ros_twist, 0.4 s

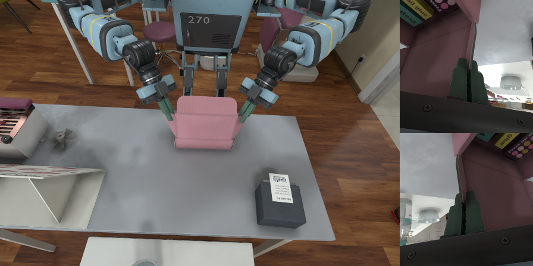R 615 -126 179, 45 44 -78, -70 71 0, 2. L 611 104 180, 45 -44 -78, 69 72 0, 2. Base. Camera 1061 -42 693, -60 2 -80, -3 100 4

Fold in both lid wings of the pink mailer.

right_twist: {linear: {x: -0.013, y: 0.018, z: 0.000}, angular: {x: 0.00, y: 0.00, z: -0.83}}
right_gripper: {position: 0.000}
left_twist: {linear: {x: -0.011, y: -0.017, z: -0.002}, angular: {x: 0.00, y: 0.02, z: 0.84}}
left_gripper: {position: 0.000}
cmd_vel: {linear: {x: 0.000, y: 0.000}, angular: {z: 0.000}}
